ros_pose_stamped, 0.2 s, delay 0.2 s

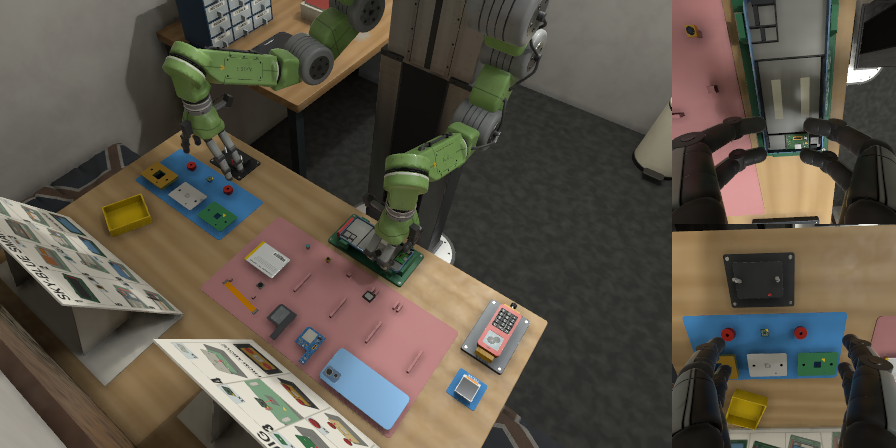R 425 -285 107, 0 0 -100, 0 100 0, 126, tips 18 -74 147, 18 74 147, -18 74 147, -18 -74 147. L 346 191 38, 0 0 -100, -100 10 0, 36, tips 18 27 131, 18 -26 131, -18 -26 131, -18 25 130. Base. Camera 894 444 889, -50 -37 -79, -61 79 1
right_pose: {position: {x: 0.4245, y: -0.2845, z: 0.1067}, orientation: {x: 0.000, y: -1.000, z: 0.000, w: 0.000}}
right_gripper: {position: 0.1261}
right_thumb: {thumb_x: 0.0184, thumb_y: -0.0738, thumb_z: 0.1467}
right_index: {index_x: 0.0184, index_y: 0.0737, index_z: 0.1467}
right_middle: {middle_x: -0.0184, middle_y: 0.0737, middle_z: 0.1467}
right_ring: {ring_x: -0.0184, ring_y: -0.0737, ring_z: 0.1467}
left_pose: {position: {x: 0.3457, y: 0.1907, z: 0.0375}, orientation: {x: 0.672, y: -0.741, z: 0.000, w: 0.002}}
left_gripper: {position: 0.0362}
left_thumb: {thumb_x: 0.0184, thumb_y: 0.0265, thumb_z: 0.1309}
left_index: {index_x: 0.0184, index_y: -0.0256, index_z: 0.1306}
left_middle: {middle_x: -0.0184, middle_y: -0.0260, middle_z: 0.1306}
left_ring: {ring_x: -0.0184, ring_y: 0.0255, ring_z: 0.1304}
base: {forward: 0.0000, left: 0.0000, turn_left: 0.000}

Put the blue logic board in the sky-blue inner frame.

right_pose: {position: {x: 0.4254, y: -0.2846, z: 0.1061}, orientation: {x: 0.000, y: -1.000, z: 0.000, w: 0.001}}
right_index: {index_x: 0.0184, index_y: 0.0736, index_z: 0.1467}
right_middle: {middle_x: -0.0184, middle_y: 0.0736, middle_z: 0.1467}
left_pose: {position: {x: 0.4347, y: 0.1843, z: 0.0414}, orientation: {x: 0.470, y: -0.883, z: -0.003, w: 0.002}}
left_gripper: {position: 0.0481}
left_thumb: {thumb_x: 0.0184, thumb_y: 0.0320, thumb_z: 0.1317}
left_index: {index_x: 0.0184, index_y: -0.0325, index_z: 0.1305}
left_middle: {middle_x: -0.0184, middle_y: -0.0320, middle_z: 0.1305}
left_ring: {ring_x: -0.0184, ring_y: 0.0315, ring_z: 0.1303}
base: {forward: -0.0001, left: 0.0000, turn_left: 0.000}
